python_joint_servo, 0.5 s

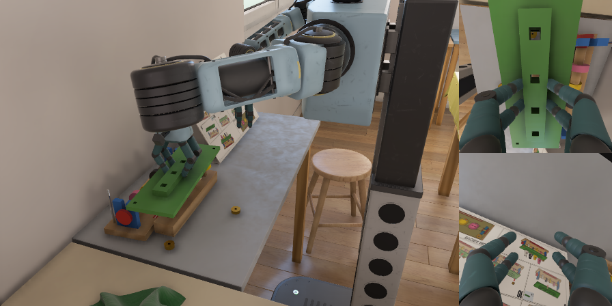R joints 92 63 -115 123 -103 70 126, 379 -233 115, 0 0 -100, -44 90 0, 57, tips 19 -36 131, 19 36 131, -19 36 131, -19 -37 131. L joints 92 59 -105 122 -97 78 69, 392 200 162, 0 0 -100, 100 8 0, 29, tips 19 22 130, 19 -23 131, -19 -23 131, -19 22 130. Torso joints 724. Base. Camera -39 902 631, 34 -81 -47, -93 -37 -3
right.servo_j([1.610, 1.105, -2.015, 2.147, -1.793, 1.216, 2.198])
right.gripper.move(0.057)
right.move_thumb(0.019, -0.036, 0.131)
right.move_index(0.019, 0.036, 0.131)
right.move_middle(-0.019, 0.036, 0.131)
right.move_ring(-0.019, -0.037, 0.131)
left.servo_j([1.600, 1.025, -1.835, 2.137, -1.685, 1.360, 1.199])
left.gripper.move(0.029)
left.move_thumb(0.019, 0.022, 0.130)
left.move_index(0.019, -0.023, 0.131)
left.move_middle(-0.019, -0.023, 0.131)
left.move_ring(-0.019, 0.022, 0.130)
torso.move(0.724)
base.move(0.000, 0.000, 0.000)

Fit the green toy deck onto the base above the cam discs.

right.servo_j([1.610, 1.105, -2.015, 2.146, -1.792, 1.215, 2.197])
right.move_thumb(0.019, -0.037, 0.131)
right.move_middle(-0.019, 0.035, 0.131)
left.servo_j([1.591, 0.927, -1.814, 2.015, -1.658, 1.362, 1.173])
left.gripper.move(0.014)
left.move_thumb(0.019, -0.008, 0.115)
left.move_index(0.019, 0.022, 0.101)
left.move_middle(-0.019, 0.022, 0.101)
left.move_ring(-0.019, -0.022, 0.102)
base.move(0.000, 0.000, -0.001)
